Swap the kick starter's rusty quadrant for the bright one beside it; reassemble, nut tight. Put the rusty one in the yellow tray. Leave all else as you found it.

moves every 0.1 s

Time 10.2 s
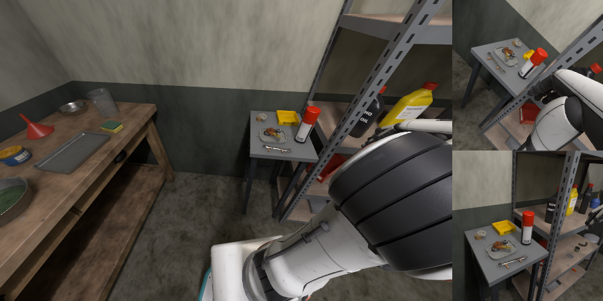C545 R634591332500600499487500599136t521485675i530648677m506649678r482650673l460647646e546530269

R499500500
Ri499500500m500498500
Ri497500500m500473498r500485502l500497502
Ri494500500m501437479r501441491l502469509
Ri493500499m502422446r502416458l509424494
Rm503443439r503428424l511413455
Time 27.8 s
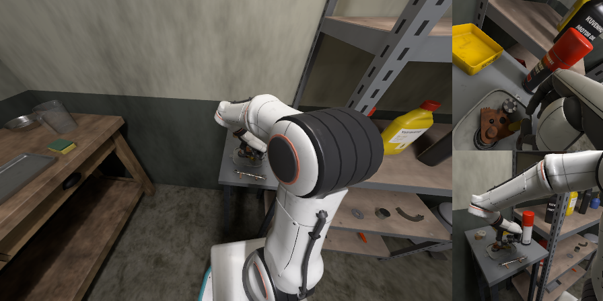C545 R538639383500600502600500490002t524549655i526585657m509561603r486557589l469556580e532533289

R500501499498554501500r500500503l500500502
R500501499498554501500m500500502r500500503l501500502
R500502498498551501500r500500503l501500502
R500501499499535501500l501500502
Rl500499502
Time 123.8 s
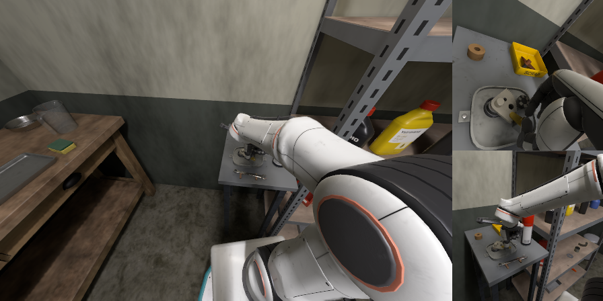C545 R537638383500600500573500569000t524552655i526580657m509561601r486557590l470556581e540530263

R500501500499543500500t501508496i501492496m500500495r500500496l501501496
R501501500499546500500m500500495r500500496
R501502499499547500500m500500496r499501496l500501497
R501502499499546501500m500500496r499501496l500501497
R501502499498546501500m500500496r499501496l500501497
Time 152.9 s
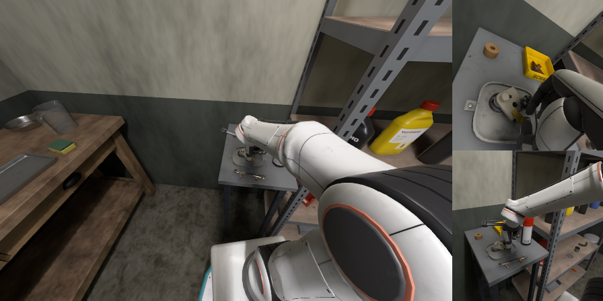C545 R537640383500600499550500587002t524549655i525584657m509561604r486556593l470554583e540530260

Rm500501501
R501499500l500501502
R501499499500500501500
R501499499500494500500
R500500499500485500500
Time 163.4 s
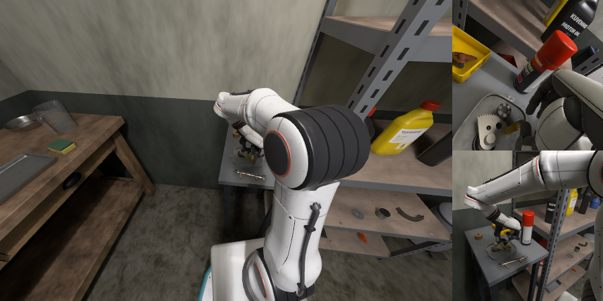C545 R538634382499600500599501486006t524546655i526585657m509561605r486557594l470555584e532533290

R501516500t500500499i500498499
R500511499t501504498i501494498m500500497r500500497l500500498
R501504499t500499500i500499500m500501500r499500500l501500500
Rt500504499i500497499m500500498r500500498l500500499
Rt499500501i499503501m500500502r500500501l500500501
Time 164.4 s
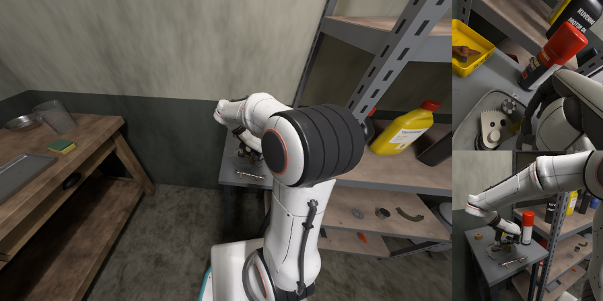C545 R538639382500600500599500488000t524549655i526578657m509561605r486557594l470555585e532534291

Rt500505498i500497498m500501499r500500499l501500499
Ri500496497m500501497r500500497l501501497
Rt501507498i501495497m500500496r500500496l501501496
Rt501507498i501494497m500500495r500500496
Ri501493497m500500495r500501496l500501497
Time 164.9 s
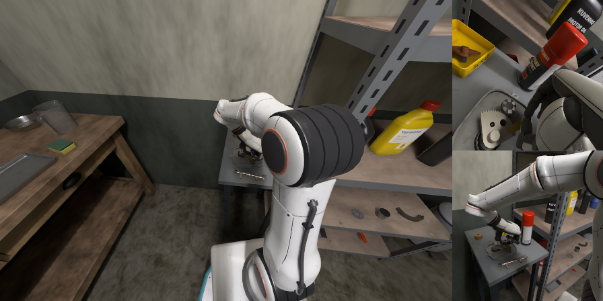C545 R538639382500600500599500488000t524551655i526578657m509562600r486557590l470556581e532534291

Rt500507497i501492496m500500496l500501497
Rt501508497m500500497r500501497
Ri502491495m500500498r500501497l500500498
R501500499500502500500t501509496m500500498
R501500499500504500500
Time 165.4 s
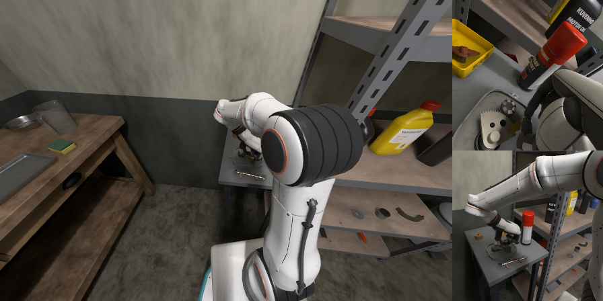C545 R538639382500600500599500486000t524551655i526578658m509562596r486558585l469557577e532534291

R501500499500507500500t501511495i502490494m500500498r500501498l501501498
R501500499500509500500
R501500499500512501500t502512495i502489494m500501498r499501498
R501500499500515501500i502488493m500501498r499501498l500500499
R501500499500517500500
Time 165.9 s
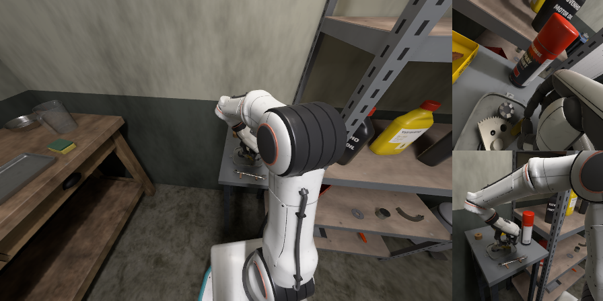C545 R538639382500600501593500464000t523551655i527578657m509563593r486560583l469558575e531535296

R501500499500519500500t503514494i501487493m500500498r500501498l500500498
R501501499500520500500
R500501498499519500500t505515493i502486492m500500498r500501498l500501498
R500501498499516501500
R500501497500512501500t507516492m500501498r500501498
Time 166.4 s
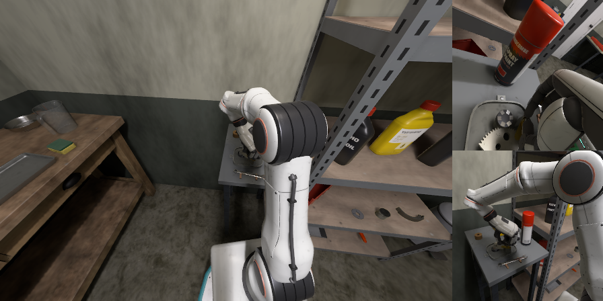C545 R538639382500600500577500436000t520550655i527578657m509563591r486561580l469559573e530539305

R500501498500507500500
hold
hold
R500499499
hold
hold
Rt508516491
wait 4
Rt507516492i502487493
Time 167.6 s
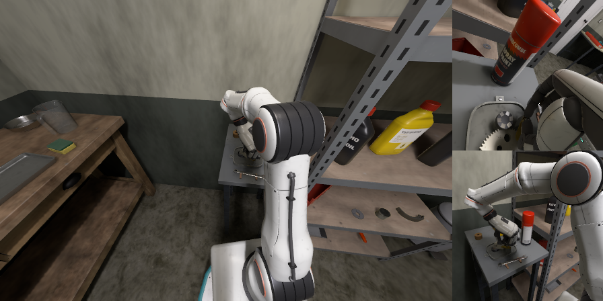C545 R538639382500600500574500433000t522550655i527578657m509564589r486561580l468559573e531540306

R500500498500497500500t503508497i500494497
R500500498500495500500t499500500i499500500
R500500498500496500500t499499500i499501500
R500498498t500498500i500502500
R500489498t500497500i500503500
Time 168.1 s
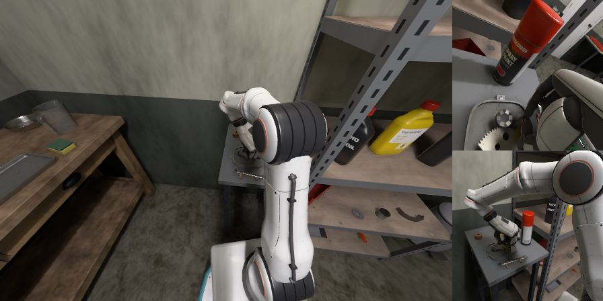C545 R538639382500600500578500437001t522549656i527579658m509564589r486561580l468559573e530539305

R499479499t501499500m500499502r500499502l500499502
R494471498t501495499i499507499m500499508r500500505l500500504
R489468498t502500499i499503499m500497511r500498505l501498507
R485467498t501495499i498507499m500498510r500497509l501499504
R484470497t501499500i499502500m500500508l502496505
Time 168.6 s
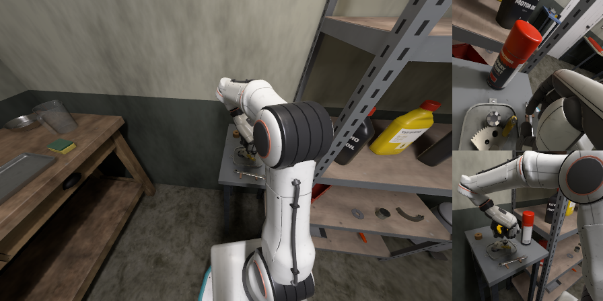C545 R534624382500600500578500437006t524546655i526585657m509561600r486559586l469557579e530538301

R486477497t500493500i498507500m500500503r500501505l501498504
R491485498t500493500i499508500m500501503r500500503l501498504
R496492499t500495500r500500503
Rl500500502
hold
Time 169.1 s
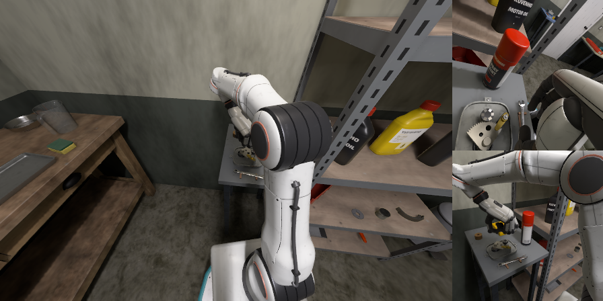C545 R529617381500600500578500437019t524538655i524595657m509562605r486558593l470555583e529537300

hold
hold
hold
hold
hold
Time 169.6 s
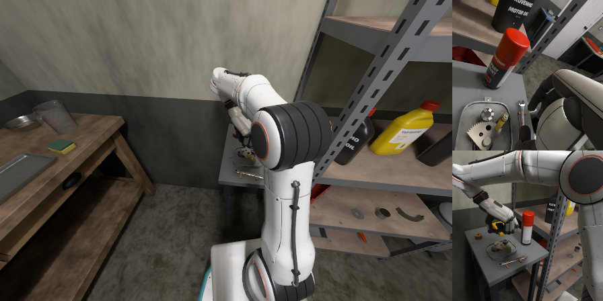C545 R529617381500600500578500437019t524538655i524595657m509562605r486558593l469555584e529537300

hold
hold
hold
hold
hold
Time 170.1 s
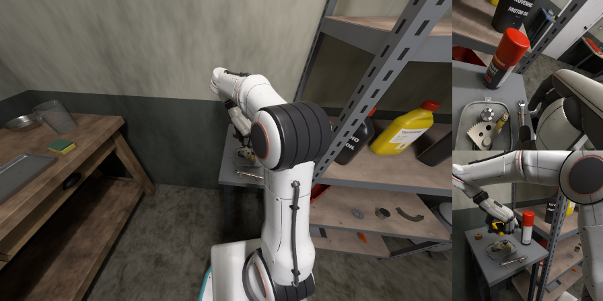C545 R529617381500600500578500437019t524538655i524595657m509562605r486558593l469555584e529537300

done
